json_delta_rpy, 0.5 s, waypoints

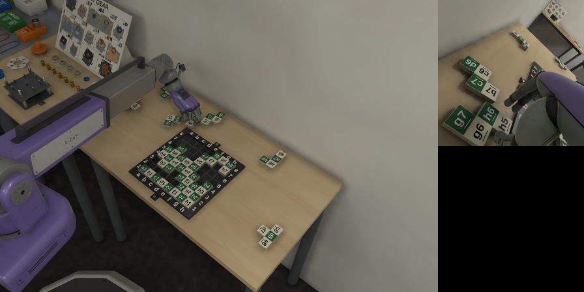R 743 -64 837, -1 -3 -100, -16 -99 3, 38, tips 15 21 122, 24 74 123, 6 74 123, -9 31 79, -18 32 70. Base. Camera -172 -684 1907, 59 32 -74, 50 -87 2

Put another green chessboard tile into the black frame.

{"arm": {"position": {"x": -2.2, "y": -1.5, "z": -21.2}, "rotation": {"roll": 0.0, "pitch": 0.0, "yaw": -0.5}, "thumb": {"thumb_x": 0.2, "thumb_y": 0.4, "thumb_z": 0.0}, "index": {"index_x": 0.0, "index_y": 0.1, "index_z": 0.0}, "middle": {"middle_x": 0.0, "middle_y": 0.1, "middle_z": 0.0}, "ring": {"ring_x": -0.1, "ring_y": -0.2, "ring_z": -1.2}, "little": {"little_x": 0.3, "little_y": 0.4, "little_z": 0.7}}}
